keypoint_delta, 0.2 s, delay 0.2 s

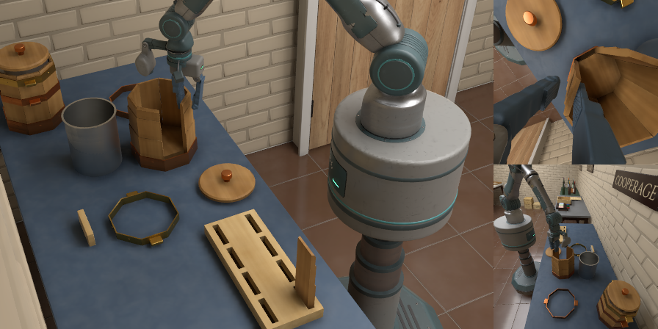R -180 1063 1572, 0 100 2, -96 -1 28, 27. Base. Camera 1247, 0 63 77, 100 1 0

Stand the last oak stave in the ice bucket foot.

R501471498499500500499500500 B500500500
